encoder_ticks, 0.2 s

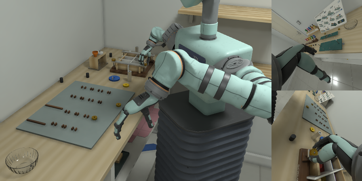R joints -51 35 66 81 133 -103 -50, -35 -650 87, 0 0 -100, 98 19 0, 23, tips 13 20 105, 20 55 106, 5 56 105. L joints 72 88 -44 113 108 -93 73, 483 315 362, 0 0 -100, -100 0 0, 81, tips 13 10 103, 18 -89 104, 3 -90 105. Torso joints 294. Base. Camera 754 893 828, -38 -79 -48, -91 42 2
1471,2441,2802,2967,3557,873,1479,23,13,20,105,20,55,106,5,56,105,2866,3050,1552,3335,3278,990,2883,81,13,10,103,18,-89,104,3,-90,105,294,0,0,2048

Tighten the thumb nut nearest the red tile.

1471,2441,2802,2964,3557,872,1478,8,13,27,103,20,51,105,5,54,105,2866,3050,1552,3336,3278,989,2883,81,13,10,103,18,-89,104,3,-90,105,294,0,0,2048
